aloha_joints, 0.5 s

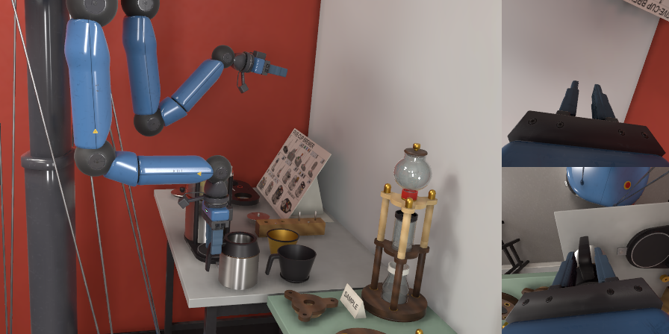R joints -25 -5 94 0 -88 0, 371 -80 116, 0 0 -100, -43 90 0, 35. L joints 30 -1 138 0 -59 0, 509 464 546, 85 49 -21, -50 87 0, 27. Torso joints 845. Base. Camera 541 -1569 781, -5 96 -28, 100 7 7
[0.527, -0.010, 2.400, 0.006, -1.030, -0.003, 0.29, -0.438, -0.092, 1.636, -0.001, -1.541, -0.006, 0.37, 0.845, 0.000, 0.000, 0.000]

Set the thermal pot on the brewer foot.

[0.527, -0.010, 2.400, 0.006, -1.030, -0.003, 0.29, -0.438, -0.091, 1.632, -0.001, -1.538, -0.006, 0.00, 0.845, 0.000, 0.000, 0.000]
